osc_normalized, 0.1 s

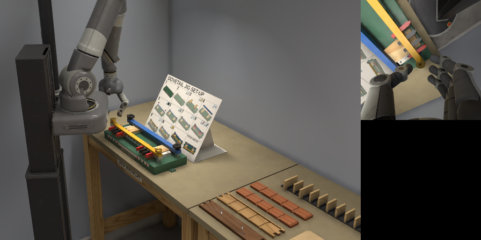R 173 323 134, 1 2 -100, -99 15 -1, 40, tips 0 -33 176, 30 30 178, 0 31 178, -30 30 178. Base. Camera 268 -1865 1053, 9 91 -40, 99 -10 0

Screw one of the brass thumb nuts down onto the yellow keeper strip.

[0.000, 0.000, 0.000, 0.000, 0.000, 0.089, 0.47, 0.000, 0.000, 0.000, 0.000, 0.000, 0.000, 0.000, 0.000, 0.000, 0.000, 0.000, 0.000, 0.000, 0.000, 0.000]
